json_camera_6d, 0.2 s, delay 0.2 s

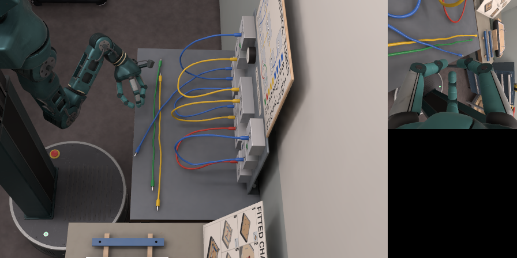R -200 -92 1733, 28 94 21, -64 35 -69, 22, tips 0 -20 152, 17 10 152, -17 10 152. Base. Camera 2428, 6 -45 -89
{"arm": {"position": [-0.200, -0.092, 1.733], "rotation": [0.720, -0.056, -0.691, -0.636, 0.346, -0.690], "gripper": 0.022, "thumb": [0.000, -0.020, 0.152], "index": [0.017, 0.010, 0.152], "middle": [-0.017, 0.010, 0.152]}, "base": [0.000, 0.000, 0.000]}

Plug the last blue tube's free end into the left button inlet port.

{"arm": {"position": [-0.194, 0.004, 1.722], "rotation": [0.606, 0.157, -0.780, -0.794, 0.179, -0.581], "gripper": 0.022, "thumb": [0.000, -0.020, 0.153], "index": [0.016, 0.009, 0.152], "middle": [-0.017, 0.009, 0.152]}, "base": [0.000, 0.000, 0.000]}
